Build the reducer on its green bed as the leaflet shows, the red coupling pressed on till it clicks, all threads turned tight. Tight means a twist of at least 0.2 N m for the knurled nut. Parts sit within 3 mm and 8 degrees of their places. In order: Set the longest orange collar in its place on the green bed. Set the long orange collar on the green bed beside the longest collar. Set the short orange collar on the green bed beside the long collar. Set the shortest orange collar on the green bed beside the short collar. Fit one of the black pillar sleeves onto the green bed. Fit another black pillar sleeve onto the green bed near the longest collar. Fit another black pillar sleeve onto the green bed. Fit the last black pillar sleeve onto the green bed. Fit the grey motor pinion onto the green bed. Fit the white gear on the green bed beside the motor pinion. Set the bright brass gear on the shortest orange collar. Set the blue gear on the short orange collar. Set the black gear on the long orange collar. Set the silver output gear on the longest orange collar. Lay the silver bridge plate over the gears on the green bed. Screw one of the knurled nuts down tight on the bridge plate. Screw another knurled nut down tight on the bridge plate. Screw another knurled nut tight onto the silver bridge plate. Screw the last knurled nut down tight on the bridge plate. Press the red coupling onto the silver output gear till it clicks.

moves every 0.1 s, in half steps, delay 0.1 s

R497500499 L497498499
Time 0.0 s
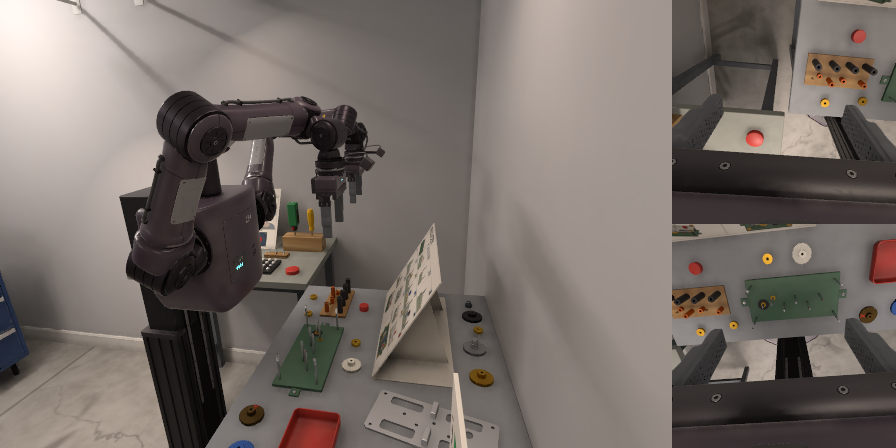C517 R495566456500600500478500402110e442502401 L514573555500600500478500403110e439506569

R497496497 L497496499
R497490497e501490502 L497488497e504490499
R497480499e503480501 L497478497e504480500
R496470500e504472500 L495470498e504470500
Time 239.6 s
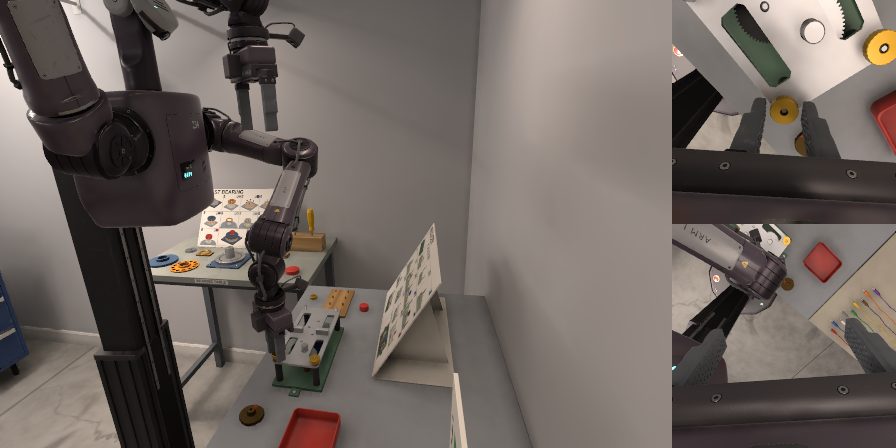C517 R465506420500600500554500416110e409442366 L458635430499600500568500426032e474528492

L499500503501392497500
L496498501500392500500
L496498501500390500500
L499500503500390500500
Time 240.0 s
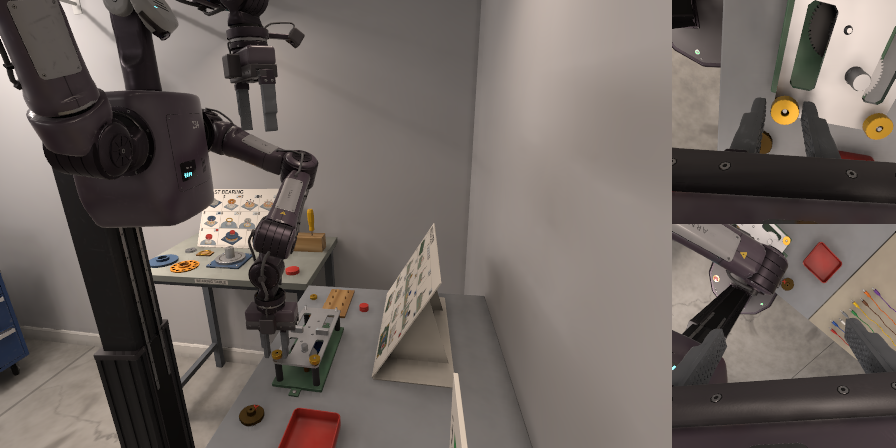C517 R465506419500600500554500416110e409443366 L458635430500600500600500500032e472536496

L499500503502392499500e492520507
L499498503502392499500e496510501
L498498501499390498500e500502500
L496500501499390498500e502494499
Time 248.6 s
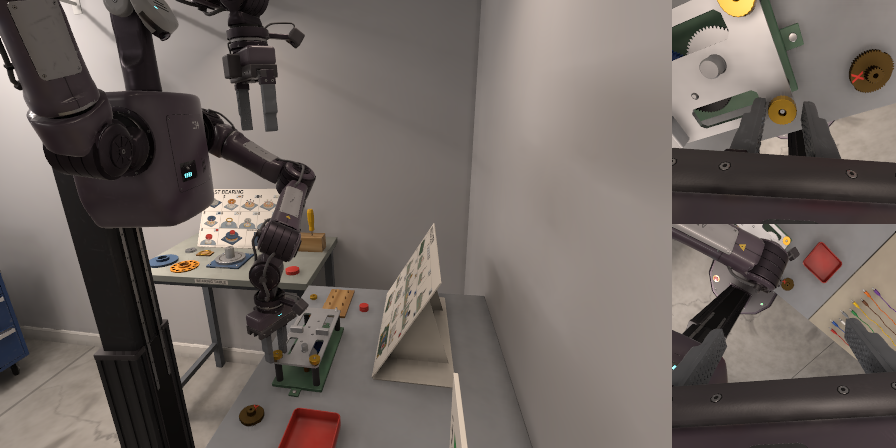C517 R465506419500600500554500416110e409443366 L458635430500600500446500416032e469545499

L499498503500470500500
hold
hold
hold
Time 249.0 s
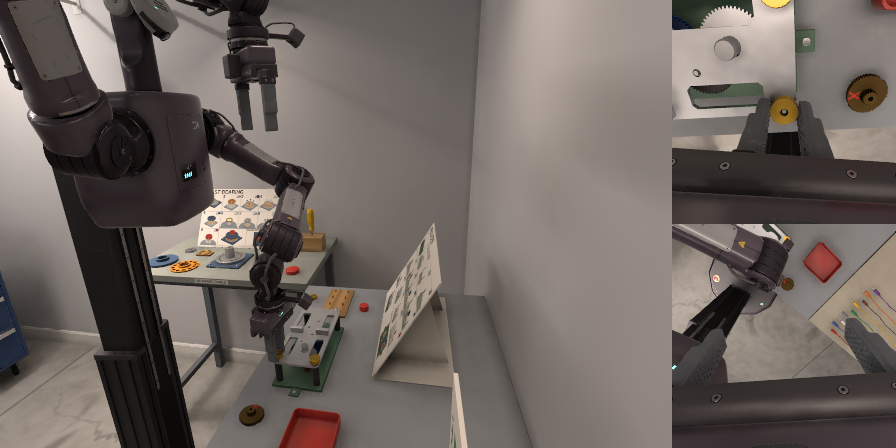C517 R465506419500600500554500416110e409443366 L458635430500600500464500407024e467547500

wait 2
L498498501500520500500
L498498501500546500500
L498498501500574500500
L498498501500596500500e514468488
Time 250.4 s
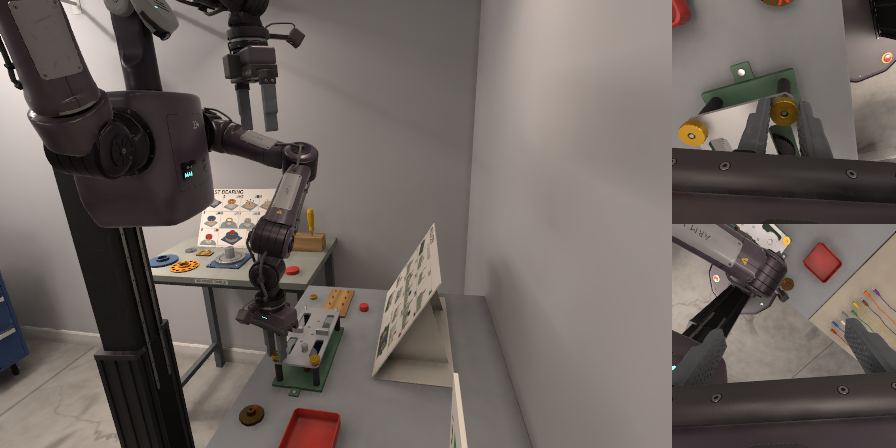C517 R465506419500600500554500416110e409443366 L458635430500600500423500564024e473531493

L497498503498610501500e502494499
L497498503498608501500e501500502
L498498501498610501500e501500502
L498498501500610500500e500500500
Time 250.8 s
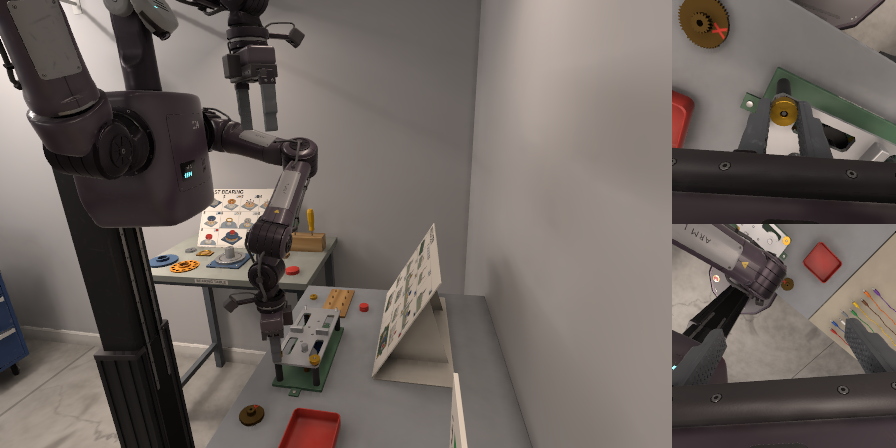C517 R465506419500600500554500416110e409443366 L458635430500600500496500600023e474528492

L498498501500608500500e500500500
L498498501500608500500e500500500
L498498501498610501500e501500502
L498498501498606501500e500500500
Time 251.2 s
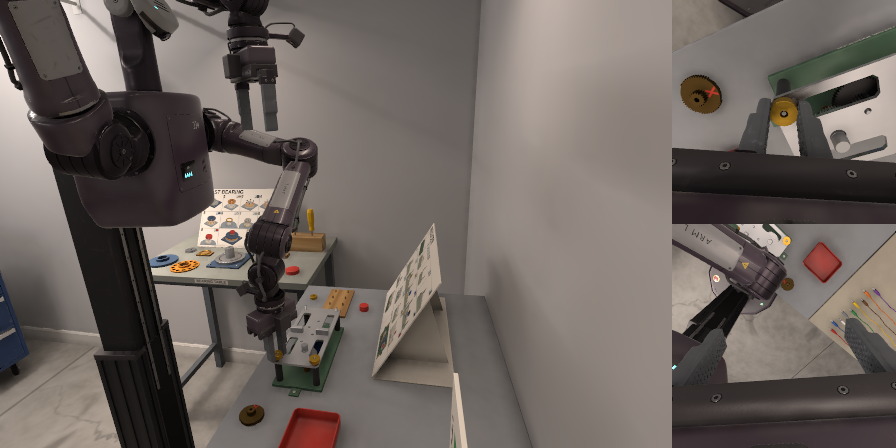C517 R465506420500600500554500416110e409443366 L458635430500600500571500570023e473528491

L498498501500578500500
L496498501500550500500e500502500
L496498501500540500500e500508504
L496498501501536502500
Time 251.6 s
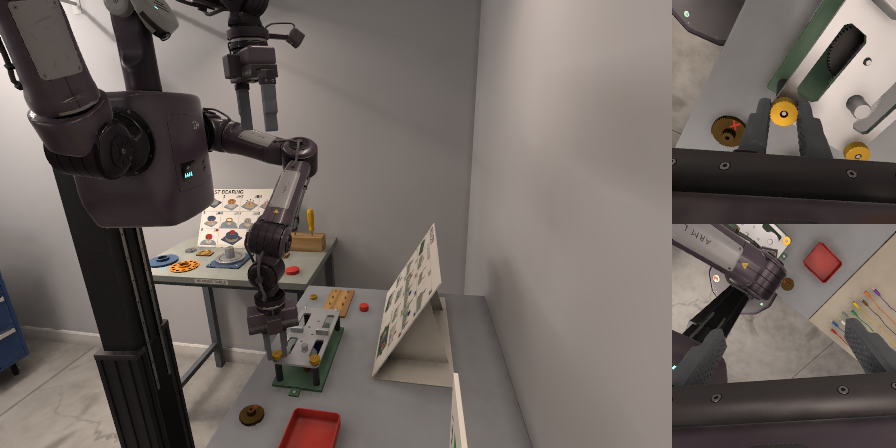C517 R465506419500600500554500416110e409443366 L458635430500600500597499524023e473528491

L496498501501536502500
L496498501498542501500e501500502
L496498501498566501500e500506506
L496498501498594501500e500506504
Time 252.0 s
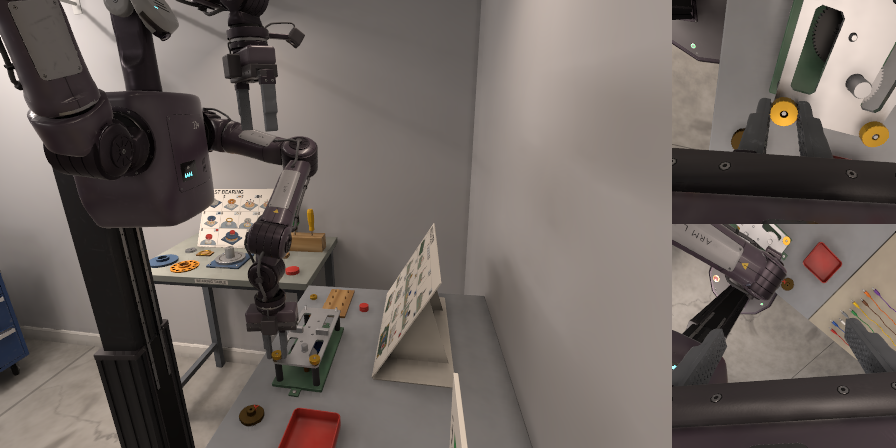C517 R465506419500600500554500416110e409443366 L458635430500600500600500491023e474527491

L496500501499606503500e500506504
L496500501501608502500e499506503
L496500501501610502500e500494496
L496498501501606502510
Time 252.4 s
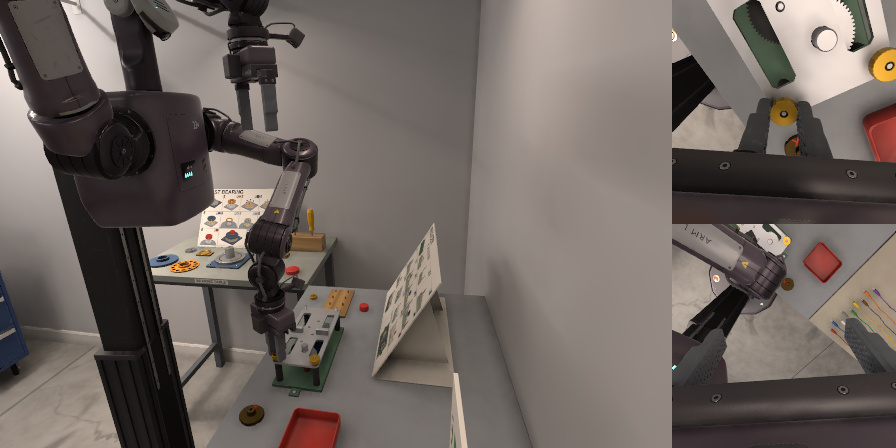C517 R465506420500600500554500416110e409443366 L458635430501600500563500422023e473528492

L496498501501584502509
L496498501501554502500
L496498501500508500500
L500500504500470500500
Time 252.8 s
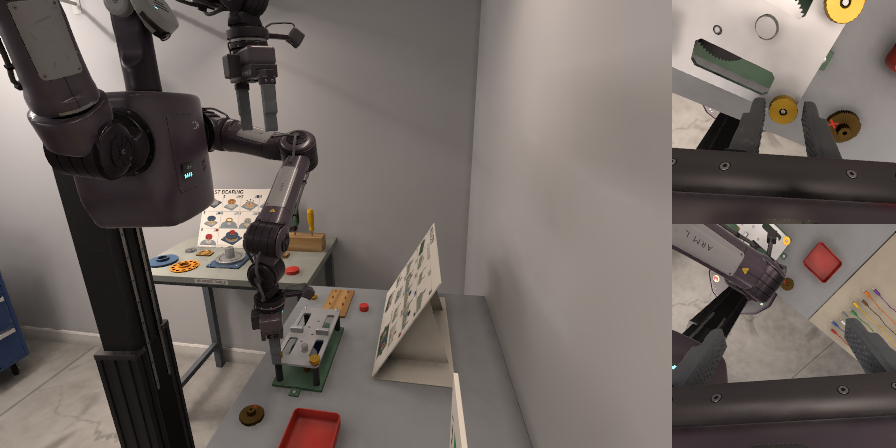C517 R465506419500600500554500416110e409443366 L458635430500600500515500401033e474523488

L500500504500458500500
L501498504500460500500
L499498503500464500500
L496500501500464500500
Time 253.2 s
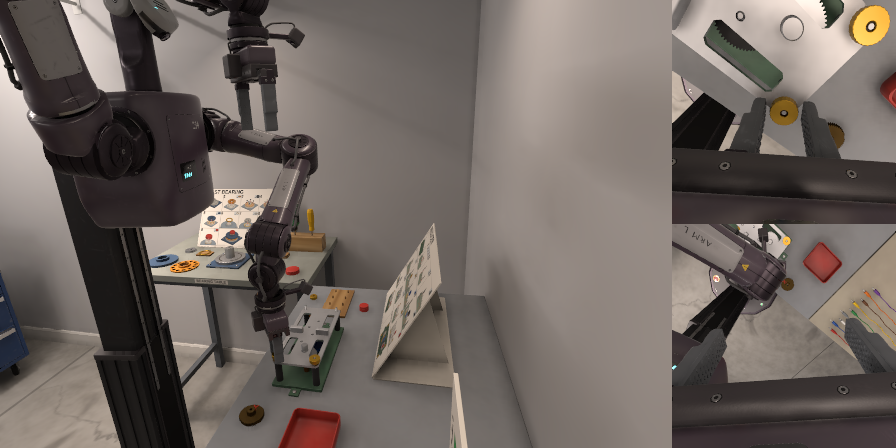C517 R465506420500600500554500416110e409443366 L458635430500600500543500410032e474526490

L498500501500464500500
L499498503500458500500
L499498503500434500500
L499500503499406498500
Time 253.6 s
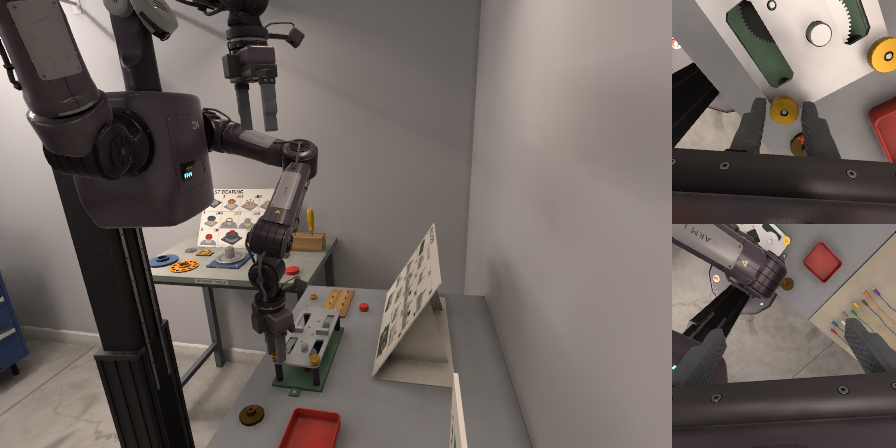C517 R465506419500600500554500416110e409443366 L458635430500600500570500428032e473529492

L497500503499394498500
L497498503500392500500
L499498503502390499500
L498500501502390499500
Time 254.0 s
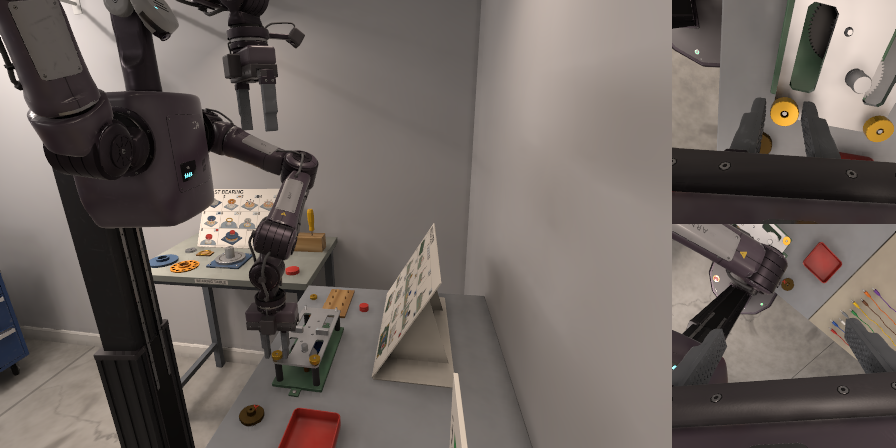C517 R465506420500600500554500416110e409443366 L458635430500600500600500501032e472537496

L498500501500392500500e489526511
L497500503499392498500e496510506
L497498503499390498500e500500500
L498498501500390500500e501498497
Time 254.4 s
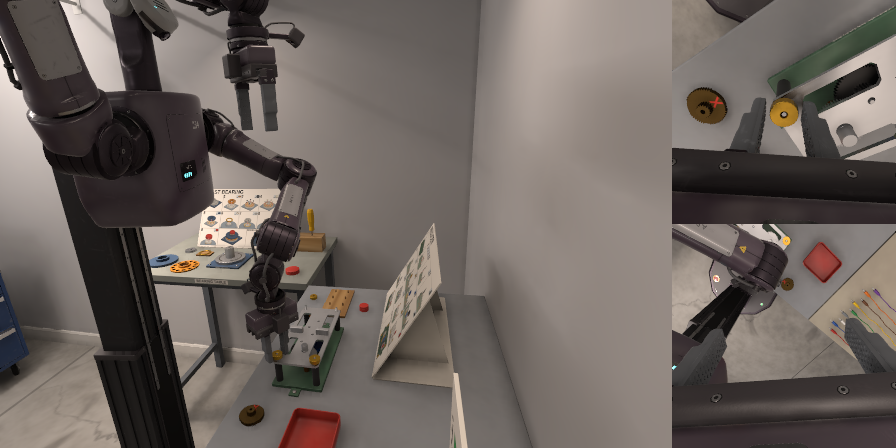C517 R465506419500600500554500416110e409443366 L458635430500600500567500575032e470542499

L498498501500392500500e497504499
L498498501500392500500e499502498
L499500503500390500500e501496497
L499498503502390499500e499500498
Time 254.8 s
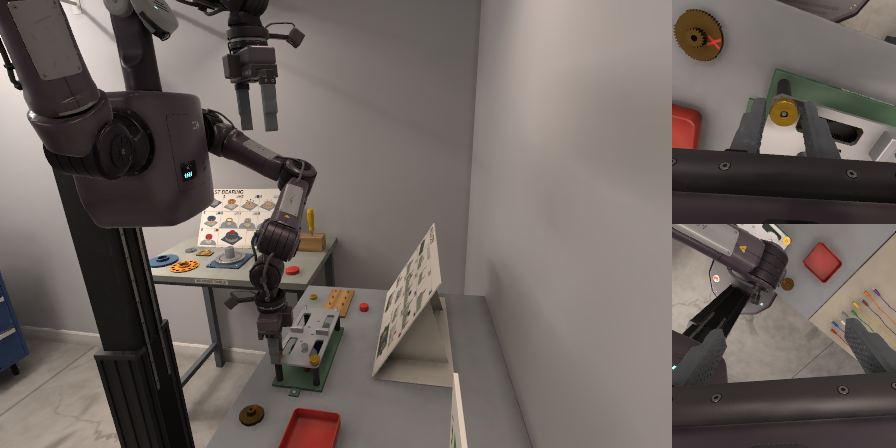C517 R465506419500600500554500416110e409443366 L458635430500600500489500599032e470542499

L496498501502392499500e499500498
L496500501500390500500e498504501
L498498501499390498500e500502504
L499498503499390498500e501496497
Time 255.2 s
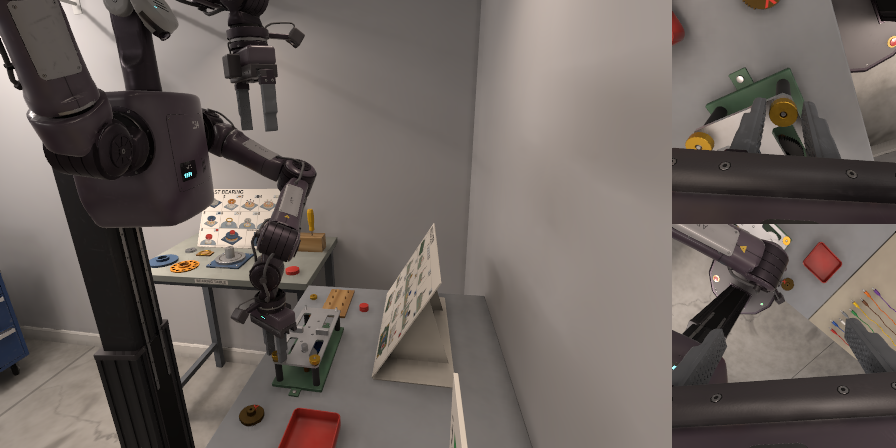C517 R465506419500600500554500416110e409443366 L458635430500600500419500559032e469542499

L499498503500390500500e501498497
L499500503500392500500e499502498
L497500503500392500500e499500498
L496498501500390500500e499500498
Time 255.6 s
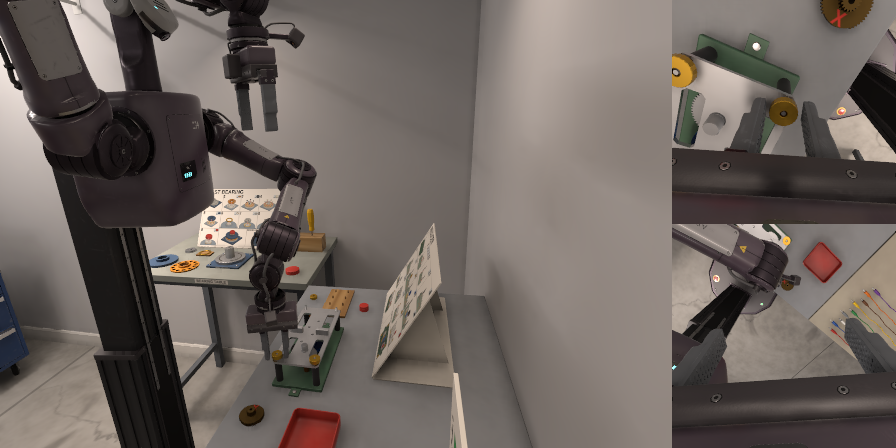C517 R465506419500600500554500416110e409443366 L458635430500600500402500480032e470543499

L498498501500390500500e499500498
L499498503500396500486
L499498503500418500500
L497500503500442500500e495512504
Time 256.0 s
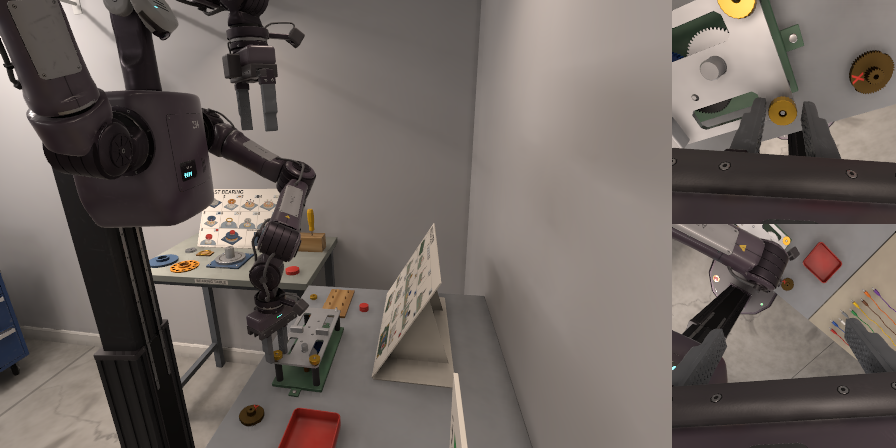C517 R465506419500600500554500416110e409443366 L458635430500600500446500416032e469544499

L499500503500470500500
hold
L498498501
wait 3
L498498501500520500500
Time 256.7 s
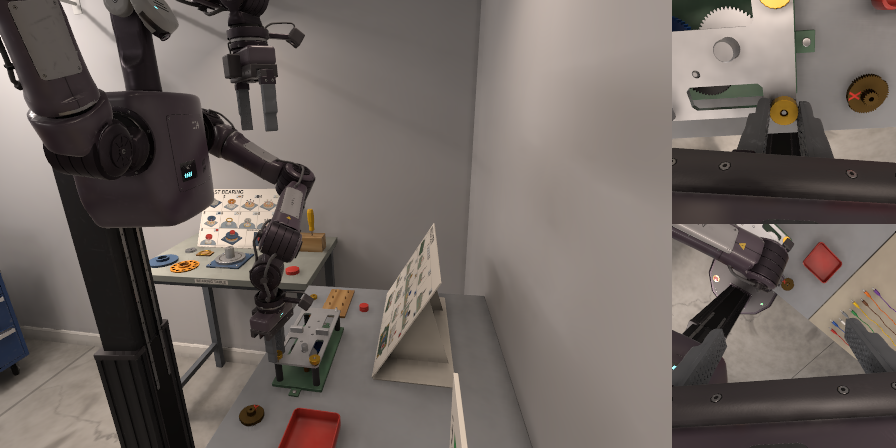C517 R465506419500600500554500416110e409443366 L458635430500600500463500407024e468545500

L498498501500544500500
L498498501500574500500
L498498501500598500500
L498498501498606501500e516462485
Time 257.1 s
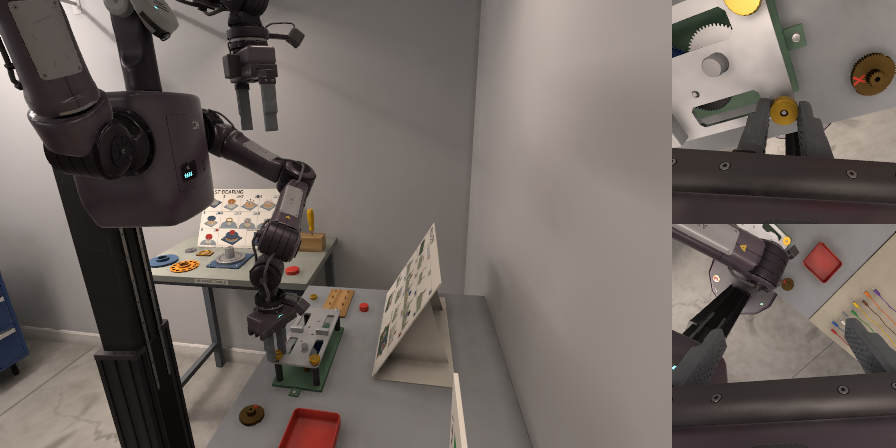C517 R465506420500600500554500416110e409443366 L458635430500600500435500424024e469543499

L498498501498608501500
L498498501498610501500
L497498499498610501500
L497498499498610501500e509460479
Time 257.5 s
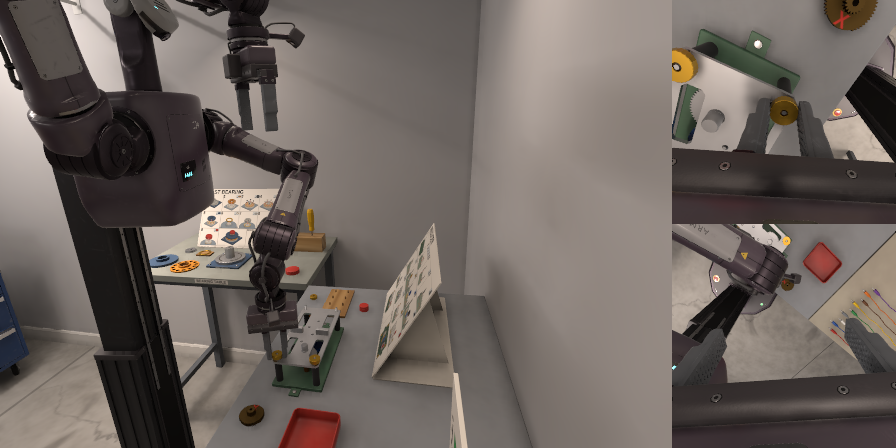C517 R465506420500600500554500416110e409443366 L458635430500600500400500496024e472535495

L496498501500610500500
L497498503499608498500e503480490
L497498503500608500500e501498502
L499498503500608500500e499506503
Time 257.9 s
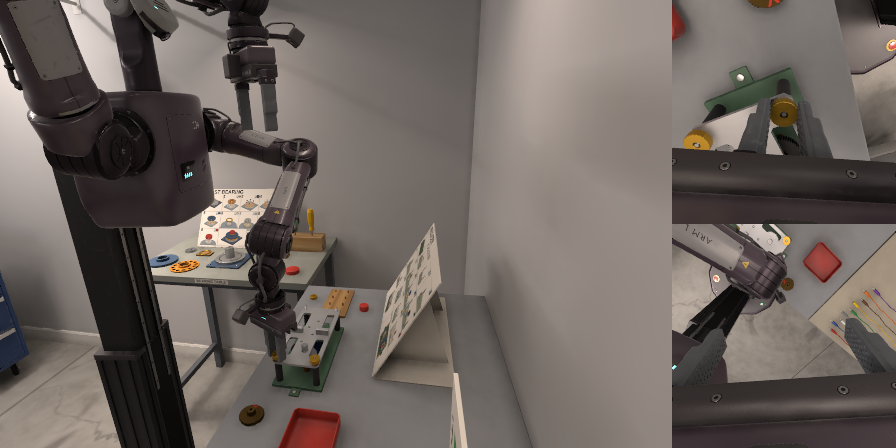C517 R465506419500600500554500416110e409443366 L458636430500600500430500572023e473528491

L499498503498610501500e501500502
L499498503498610501500e501494497
L499498503500610500500e500500500
L498498501500608500500e499504503
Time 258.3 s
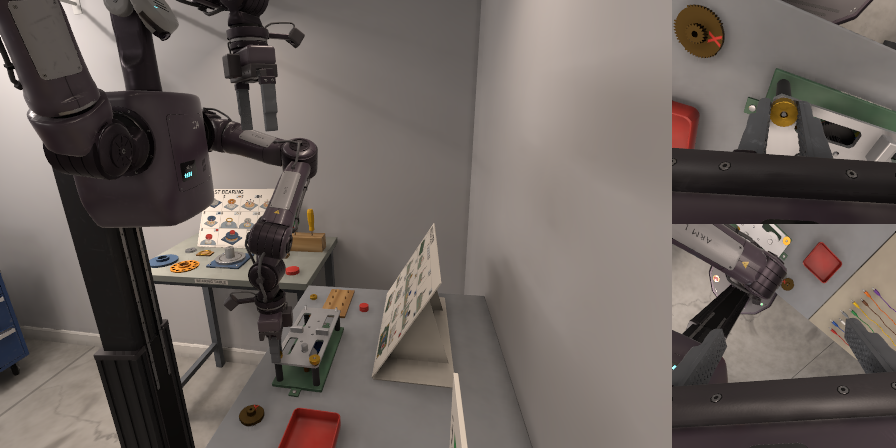C517 R465506420500600500554500416110e409443366 L458636430500600500506500600023e473528491

L498498501500608500500e500500500
L498498501498610501500e501496497
L498498501498610501500e501500502
L498498501498610501500e500504504
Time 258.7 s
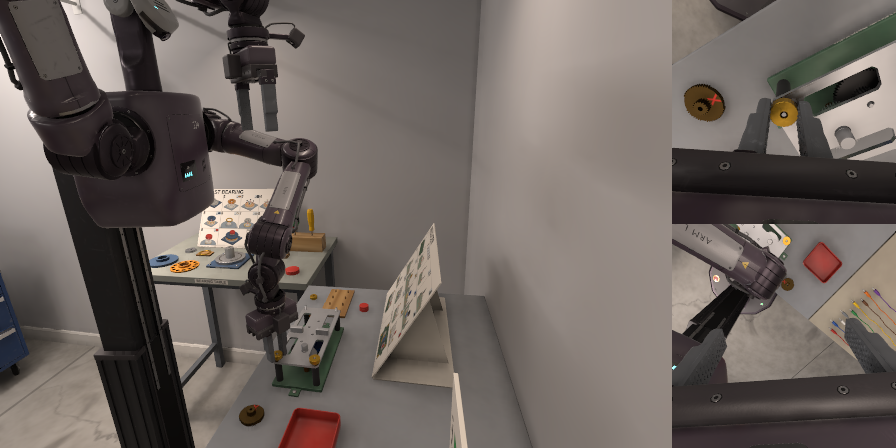C517 R465506420500600500554500416110e409443366 L458636430500600500578500563023e473528491

L498498501498610501500e501502502
L498498501501610502500e500500500
L496498501501608502500e500500500
L496498501499608503500e501500502
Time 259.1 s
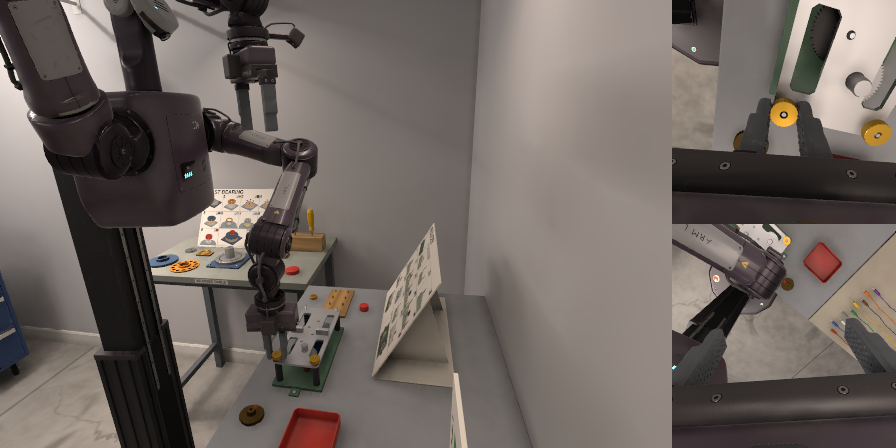C517 R465506420500600500554500416110e409443366 L458636430500600500599500484023e473529491

L496498501499610503500e501500502
L496498501499610503500e500500500
L496498501501606502510
L496498501501584502509
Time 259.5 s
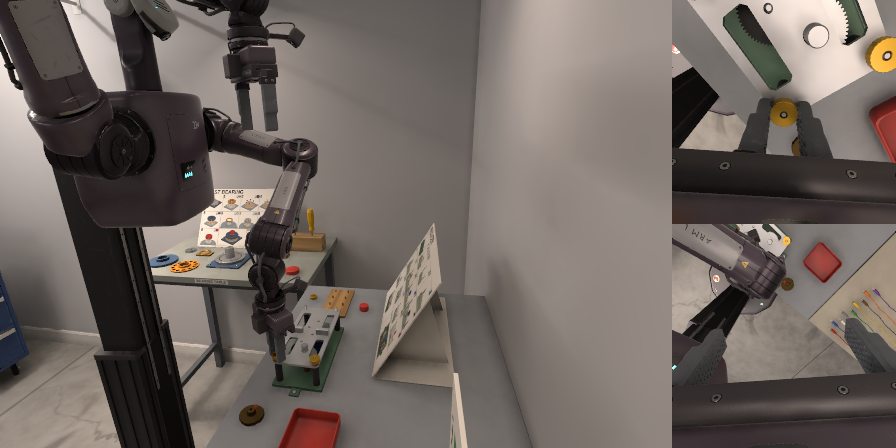C517 R465506419500600500554500416110e409443366 L459636430500600500554500416023e473528492

L496498501501554502500
L496498501500512500500
L496498501500472500500
L497498503500432500500
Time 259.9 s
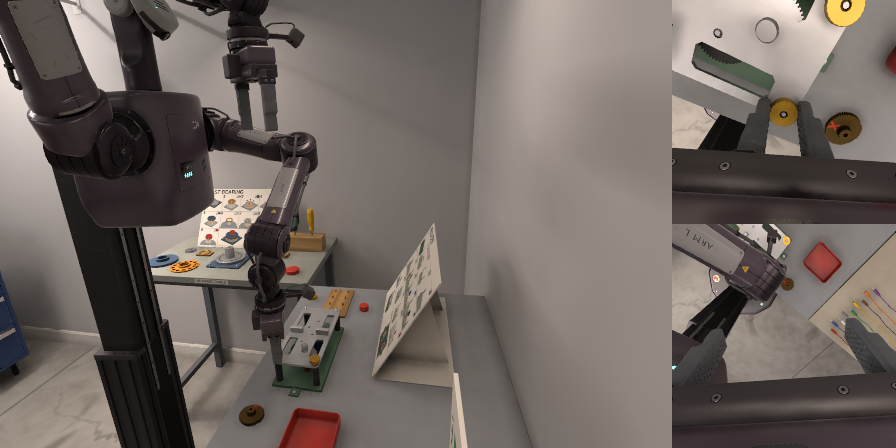C517 R465506419500600500554500416110e409443366 L458636430500600500516500401032e474524489

L498500505500402500500
L500500504500392500500
L501500502500390500500
L499500503500390500500
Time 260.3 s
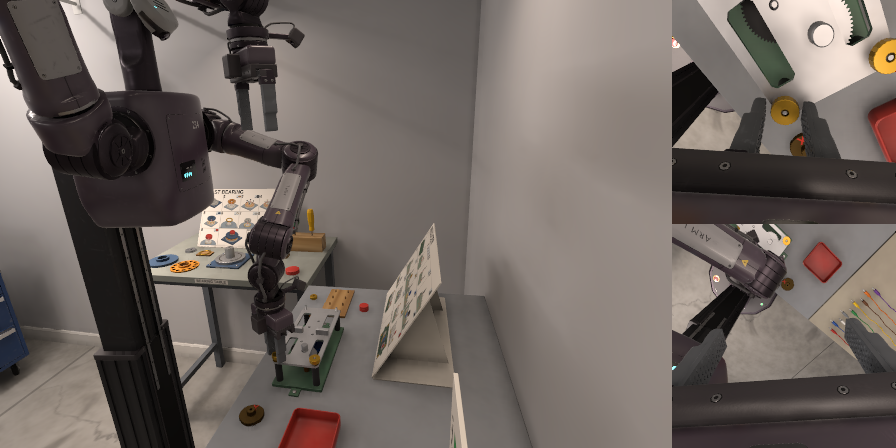C517 R465506419500600500554500416110e409443366 L458636430500600500566500425032e473531493

L496498501500392500500
L499498503502392499500
L499500503501390497500
L499500503501390497500e491522510
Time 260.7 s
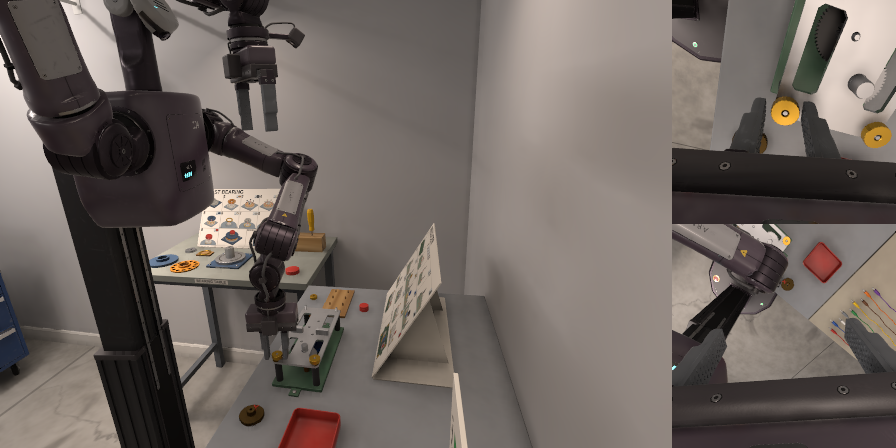C517 R465506419500600500554500416110e409443366 L458636430499600500600501508032e471539497

L499498503500392500500e495512504
L498498501500392500500e498504501
L498500501499390498500e501496497
L498500501499390498500e501498497
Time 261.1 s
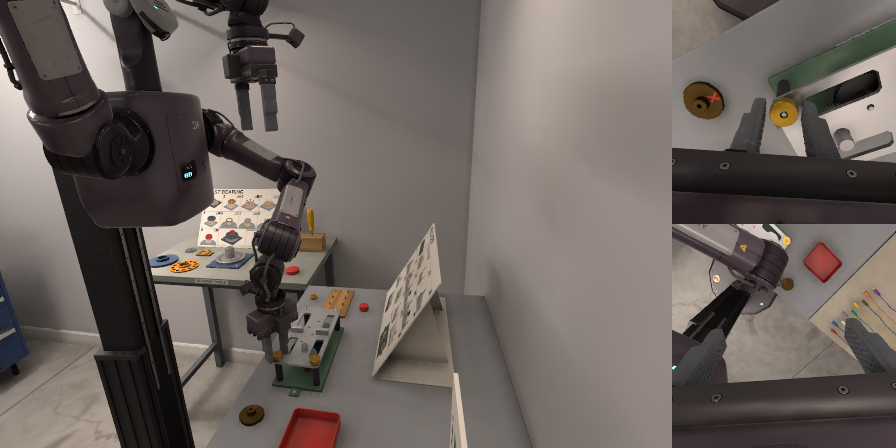C517 R465506419500600500554500416110e409443366 L458636430500600500561500580032e469543499

L496498501500392500500e500500500
L497498503500392500500e501496497
L499498503500390500500e499500498
L499498503500390500500e499502498
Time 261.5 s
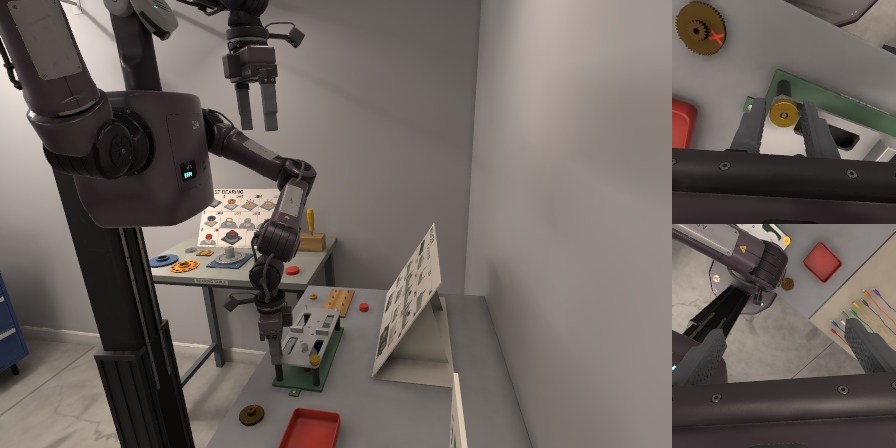C517 R465506419500600500554500416110e409443366 L458636430500600500482500598032e470542499

L497498503500390500500e499502498
L498498501500392500500e499500498
L498500501500392500500e501498497
L498500501502390499500e501498497
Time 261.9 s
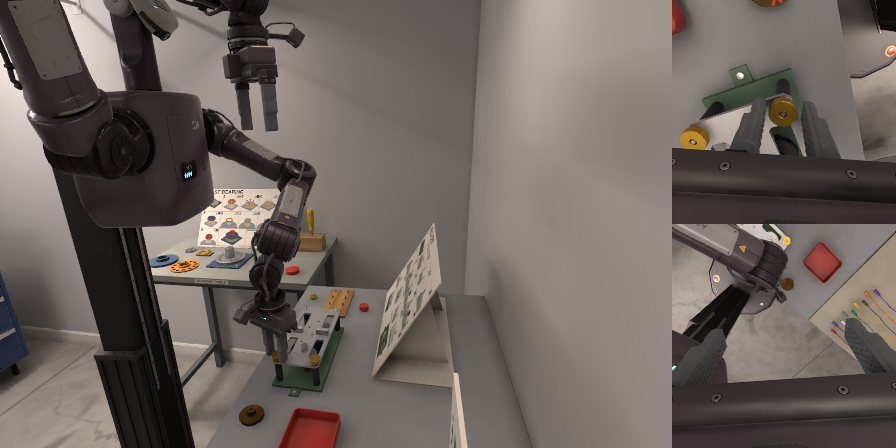C517 R465506419500600500554500416110e410443366 L458636430500600500415500552032e469543499

L499498503502394499486e497504499
L497498503500420500500e499502503
L497498503500448500500e504492499
L499498503500474500500
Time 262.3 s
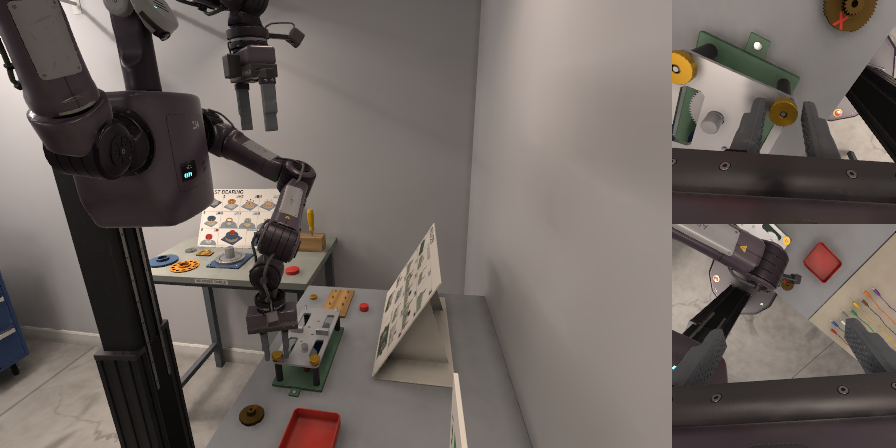C517 R465506419500600500554500416110e409443366 L458636430500600500401500486032e469543499

hold
hold
hold
hold
L496500501500520500490
